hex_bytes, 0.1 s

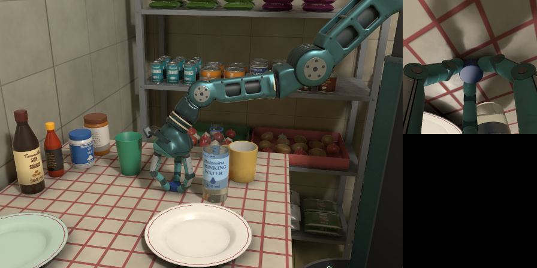R -66 480 888, 0 100 0, 93 0 36, 24, tips 0 -18 151, 18 10 151, -19 11 152. Camera 496, 0 36 93, 100 -1 0

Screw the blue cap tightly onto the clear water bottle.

7FF7FA79E800800800DAB800800800800800800800800800
